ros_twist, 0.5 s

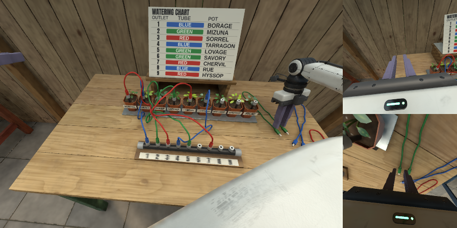R 284 -650 45, -31 6 -95, -18 -98 0, 27. L 699 218 365, 85 -39 -36, -42 -91 0, 24. Base. Head -25 49. Camera 140 -33 571, 59 -28 -76, -43 -90 0

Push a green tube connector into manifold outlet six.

right_twist: {linear: {x: -0.021, y: 0.004, z: -0.052}, angular: {x: -0.01, y: 0.00, z: -0.01}}
right_gripper: {position: 0.027}
left_twist: {linear: {x: 0.000, y: 0.000, z: 0.000}, angular: {x: 0.00, y: 0.00, z: 0.00}}
left_gripper: {position: 0.024}
cmd_vel: {linear: {x: 0.000, y: 0.000}, angular: {z: 0.000}}
head: {pan: 0.00, tilt: 0.00}
